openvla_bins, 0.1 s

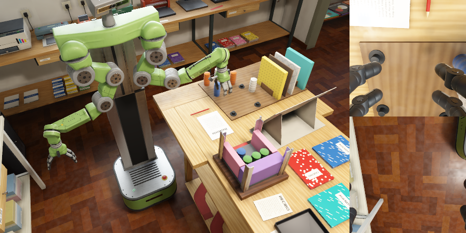R -667 272 1576, -6 76 65, 91 -22 34, 126, tips 18 -74 147, 18 74 147, -18 74 147, -18 -74 147. L 300 -163 1640, 18 70 69, -40 -59 70, 61, tips 19 39 147, 18 -38 146, -18 -39 147, -18 39 147. Base. Camera 2070, -6 -71 -70

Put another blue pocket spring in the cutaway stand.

128 128 128 128 128 128 255 128 128 128 128 128 128 128 128 128 128 128 128 126 115 141 130 127 128 124 128 128 128 128 128 128 128 128 128 128 128 128 128 128 128
